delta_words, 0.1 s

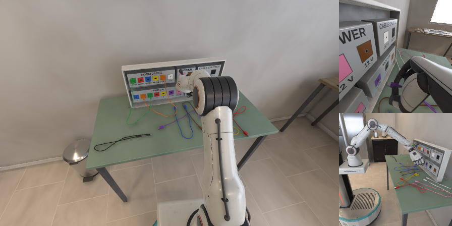R 179 637 835, -12 87 48, 97 1 23, 0, tips 24 51 154, 26 81 157, 9 64 88, -15 61 79, -32 60 72. Base. Camera 731, 0 70 71, 100 0 0

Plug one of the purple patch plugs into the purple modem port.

R left 1 tipaway 0 open 1t504521489i505478486m500500500r500500500l501500500
